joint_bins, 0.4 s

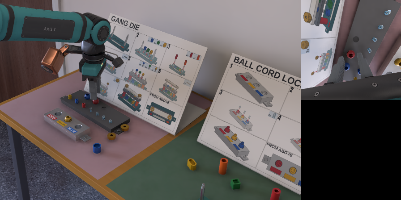R joints 14 2 108 0 69 -119, 645 -149 56, 0 0 -100, -97 -26 0, 30. Camera -413 -825 837, 77 35 -54, 43 -90 3

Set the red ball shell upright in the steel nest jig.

128 130 133 128 121 128 70
